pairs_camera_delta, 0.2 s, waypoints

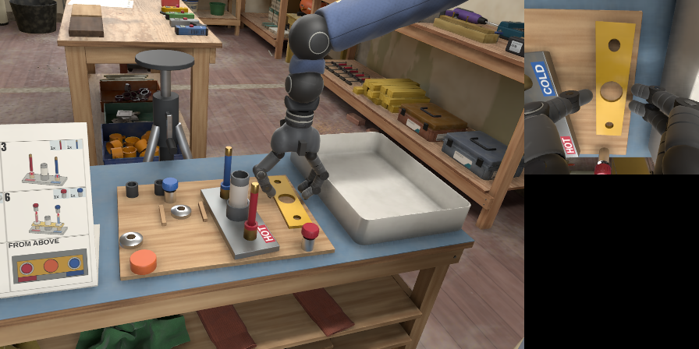R 61 41 1037, -10 87 49, 96 -4 26, 59, tips 0 -42 167, 15 40 169, -15 40 168. Camera 582, 9 -86 -50

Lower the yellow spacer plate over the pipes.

position x=-1 y=+10 z=+6 rotation rx=+0.1 ry=-0.1 rz=+0.1 grip=+1 thumb thumb_x=+0 thumb_y=+0 thumb_z=+0 index index_x=+0 index_y=+0 index_z=+0 middle middle_x=+0 middle_y=+0 middle_z=+1
